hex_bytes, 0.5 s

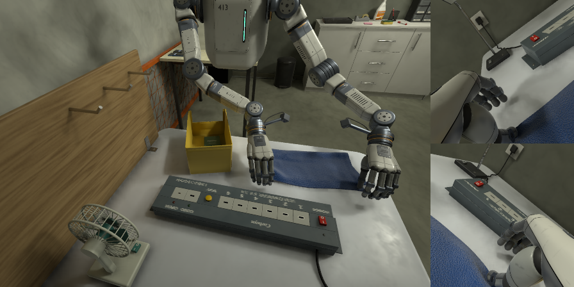R 149 513 464, 8 94 -34, -2 -34 -94, 42, tips 15 19 124, 21 75 125, 4 76 125, -13 76 121, -28 78 109. L 430 512 408, -20 92 -33, 28 38 88, 42, tips 15 -19 125, 21 -75 125, 4 -76 125, -12 -76 122, -27 -78 109. Camera 1259, -2 62 78, 100 3 0

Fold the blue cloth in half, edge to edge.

77885380C80080080085080080080080080080080080080080080080080080080085F7898368008008008377FF80D806800800800800800800800800800800800800
